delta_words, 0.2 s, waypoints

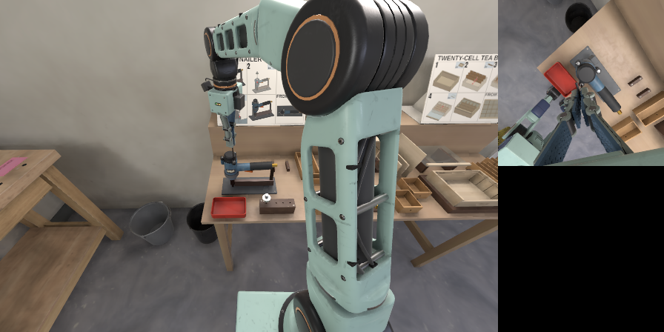R -63 366 500, 1 100 -1, 39 0 92, 3. Base. Camera 1472, 0 70 72, 100 0 0

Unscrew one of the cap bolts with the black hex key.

R down 1 ccw 1 close 3 B500500500
